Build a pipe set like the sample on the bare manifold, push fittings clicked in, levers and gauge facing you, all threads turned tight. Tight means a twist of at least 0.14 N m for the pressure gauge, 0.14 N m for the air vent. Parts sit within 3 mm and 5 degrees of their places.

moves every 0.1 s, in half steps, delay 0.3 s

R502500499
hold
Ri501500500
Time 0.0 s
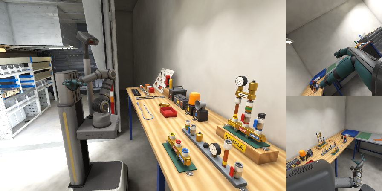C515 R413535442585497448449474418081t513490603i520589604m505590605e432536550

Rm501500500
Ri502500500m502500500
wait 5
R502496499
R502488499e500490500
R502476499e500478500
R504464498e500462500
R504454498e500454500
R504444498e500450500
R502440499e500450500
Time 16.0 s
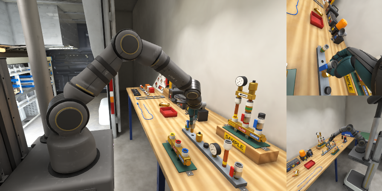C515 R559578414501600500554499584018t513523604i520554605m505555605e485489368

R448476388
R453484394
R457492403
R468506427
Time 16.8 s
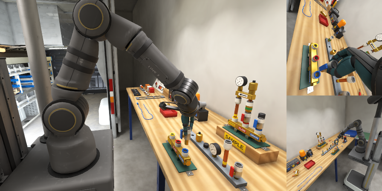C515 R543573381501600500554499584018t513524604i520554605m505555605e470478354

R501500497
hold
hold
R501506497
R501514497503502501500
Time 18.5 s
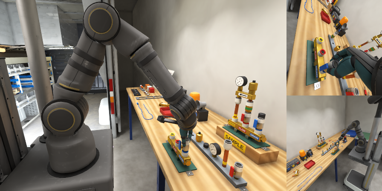C515 R542583379501600502555498584018t513524604i520554605m506556604e476481354

R499516498
R501506497
R501498497
R502492499498500501500
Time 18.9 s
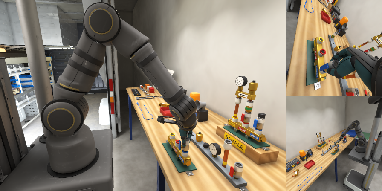C515 R542583379501600502555498584019t513523604i520554605m506556604e476481354

R502492499
hold
hold
hold
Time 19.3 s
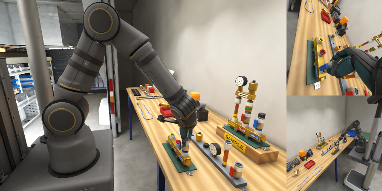C515 R542583379500600501555499584019t513524604i520554605m506555605e475480355

R501498497t501515496i499492498m499493498
R501500497t499500500i500499500m500499500
Rt500499500i500501500m500501500
Rt500499500i500501500m500502500
Rt500499500i499502500m500502500
R500498500t500498500i499502500m500503500
R500482500t500492500i499509500m500508500
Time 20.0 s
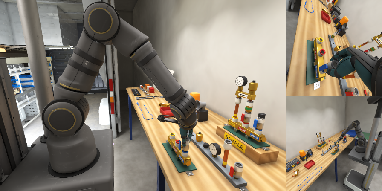C515 R542583379500600501555499584023t513521604i521557605m505558605e475480354

R503462501t500492500i500510500
R509446505500502500500i500506500
R518448511500504500500
R540474530500510500500
R564504547500514500500
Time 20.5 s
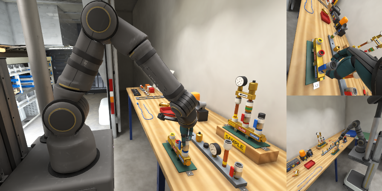C515 R542579379500600501555499584038t513514604i520566605m505565605e472479354

R584534562498520501500
R591550568498522501500
R591560568500522500500
R586564566500520500500
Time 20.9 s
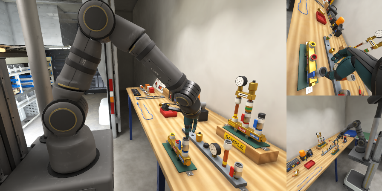C515 R548574383500600501559499581040t513513604i520566605m505566605e474480356

R578566558499518498500
R568566550499516498500
R550560536501512497500
R533548522501508497500
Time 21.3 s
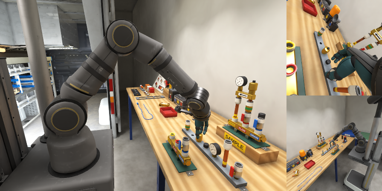C515 R566585396499600500570501572040t513513604i520566605m505566605e490493366

R517530508
hold
R502504499500500500500
hold
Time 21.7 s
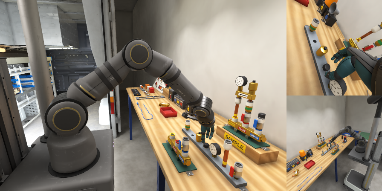C515 R574595402500600500574500567040t513513604i520566605m505566605e496501370

hold
hold
R499498498
hold
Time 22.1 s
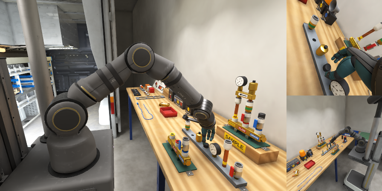C515 R575596403500600500575500567040t513513604i520566605m505566605e496502370

R499504498t500501500i500499500m500499500
R500512500t501509499i500496499m500496499
R498518501t500502500i500498500m500498500e505510502
R498520501502500499500t500504500i500495500m500495500e507510501
R498518501t500502500
R499514498t500503500i500495500m500495500
R501508497t500503500i500495500m500495500
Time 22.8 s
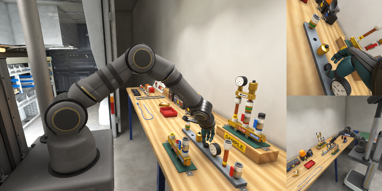C515 R575598403500600499574500567033t513518604i520563605m505563605e497502369

Rt500503500i500495500m500495500
Ri500495500m500495500
Rt500503500i500495500m500495500
Ri500495500m500495500
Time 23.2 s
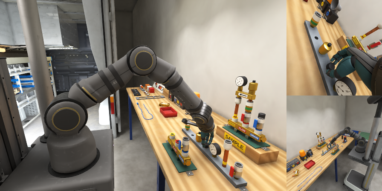C515 R574601403500600500574500567024t513520604i520557605m505557605e498504369

Rt499498500m500501500
Rt500510497i499495498m500495497
R500496500t502522493i498491496m499490495
R499480498t502523492i498491496
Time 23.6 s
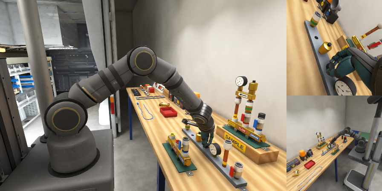C515 R574601403500600500575500567019t513521604i520552606m505553606e498504369

R497458499t502520494
R489434490i499490497m500490496
R475418481
R458412467
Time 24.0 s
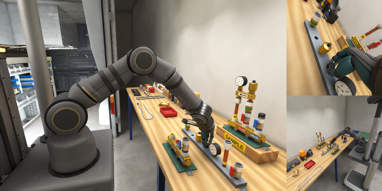C515 R574599403500600500574500567016t513524604i519552605m504552605e497502370

R441414455
R428420445t502522492i498488496m500488495
R420424438t502525490i498487495m500487494
R418428437t503527488i498486494m500486493
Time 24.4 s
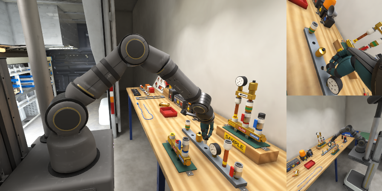C515 R570585399501600500575499567016t513524604i520552605m505552605e488491367

R418434437499500503500
R421444440m499485493
R430456444
R445478457
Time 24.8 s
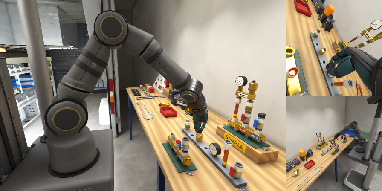C515 R556572389501600501575499567015t513524604i521551605m506553605e472479359

R464498470
R482508484
hold
hold
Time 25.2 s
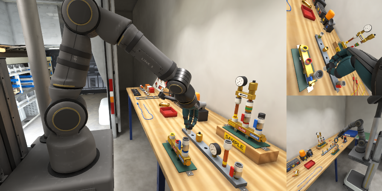C515 R544565381500600500575500567015t513525604i521551605m506553605e461475354

hold
hold
hold
hold
R503502501
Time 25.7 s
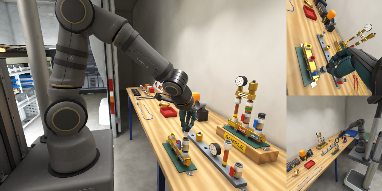C515 R542566380500600500575500567015t513525604i521551605m506553605e460475353

hold
hold
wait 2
R499504498498500496500
R499512498495500494500
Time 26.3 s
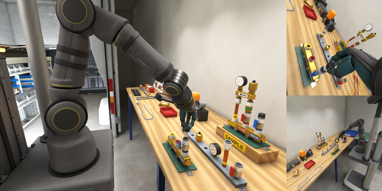C515 R542566380500600500575500567015t513525604i521551605m506553605e461475354

R499522498495500494500
R499528498
R502532499
R502532499t504526489i496486494
R502532499
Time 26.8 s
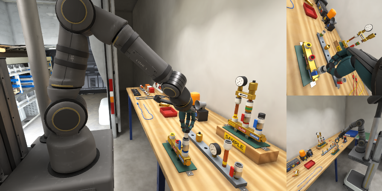C515 R542569380503600498575499567015t513525604i521551605m506553605e462475354

R499532498
R496528497
R496530497500500500500
R496530497t502527489m499486494
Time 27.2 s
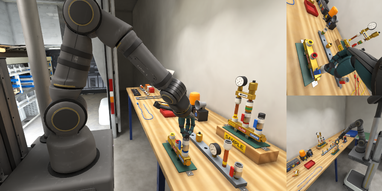C515 R542574380503600497575499567015t514524604i519552605m505552605e465476355

hold
hold
hold
hold
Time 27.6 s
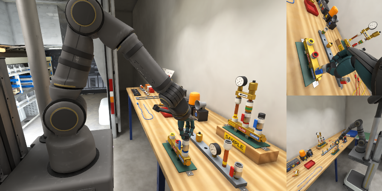C515 R542576380505600498575498567015t515524604i519551604m504552604e466476355

R501512497
R502504499
R502496499498500501500
R503492501
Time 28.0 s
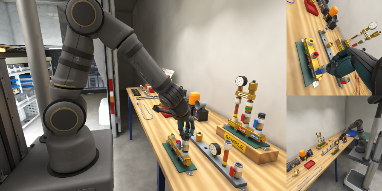C515 R542576380505600498575498567015t514524604i518551604m503552604e466476355

R503492501
R502492499498500501500
hold
R500494500
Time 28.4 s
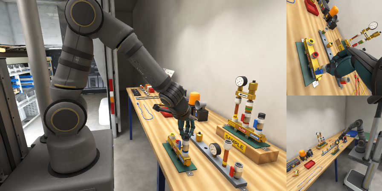C515 R542575380504600497575499567015t514524604i518551605m503552605e465476355

hold
Rt501521492i499489496m501489495
R500498500t500508498i500496499m501496498
R500500500t500499500i500501500m500501500
Rt500499500i500501500m499501500
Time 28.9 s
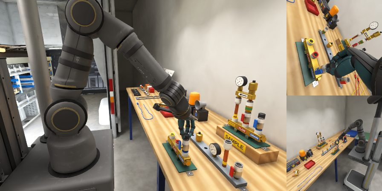C515 R542575380504600496574500567015t514524604i518552605m504552605e465476355

Rt500499500i500502500m499502500
Rt500499500i500502500m499502500
R499498498t500496500i500506500m500507500
R501482497t499491500i500511500m501511500
R505464496500498500500t499492500i501509500m502509500
